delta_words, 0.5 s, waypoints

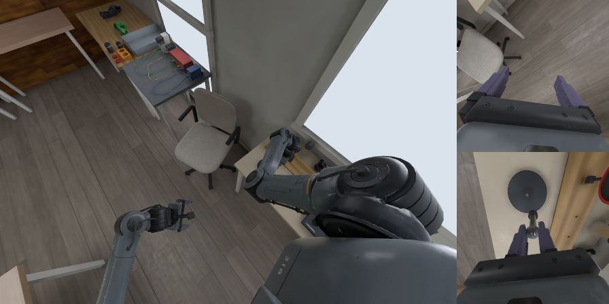R 304 895 381, 0 100 0, 56 0 83, 25. L -189 798 85, 25 95 19, -10 22 -97, 94. Base. Camera 1046, 0 89 45, 100 0 0

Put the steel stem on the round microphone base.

R left 48 down 18 away 22 cw 1 close 12 L right 0 B500500500
